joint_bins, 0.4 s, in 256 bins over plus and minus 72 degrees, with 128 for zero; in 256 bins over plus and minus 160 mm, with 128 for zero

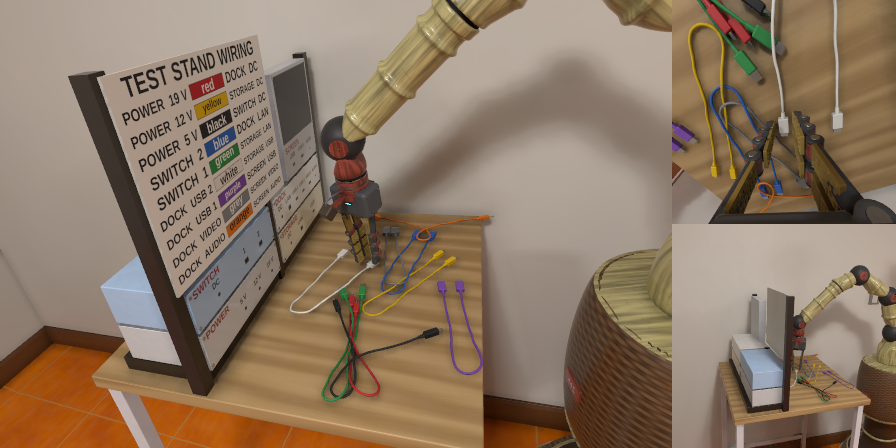R joints 16 17 32 84 -12 50 117, 575 -206 41, -10 -14 -99, 82 -57 0, 24. Torso joints 115. Base. Camera 515 573 549, 14 -87 -48, -99 -10 -10

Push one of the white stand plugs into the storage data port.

129 128 128 128 129 127 127 46 128 128 128 128
